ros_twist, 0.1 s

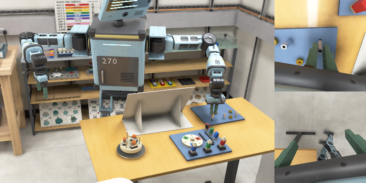R 304 -431 225, 0 -1 -100, -81 -58 1, 110. L 213 620 79, 0 1 -100, 11 -99 -1, 13. Base. Camera 1931 186 1074, -89 -3 -45, -4 100 2

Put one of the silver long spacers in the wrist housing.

right_twist: {linear: {x: 0.000, y: 0.000, z: 0.000}, angular: {x: 0.00, y: 0.00, z: 0.00}}
right_gripper: {position: 0.110}
left_twist: {linear: {x: 0.098, y: 0.043, z: 0.236}, angular: {x: 0.00, y: 0.00, z: 0.00}}
left_gripper: {position: 0.008}
cmd_vel: {linear: {x: 0.000, y: 0.000}, angular: {z: 0.00}}
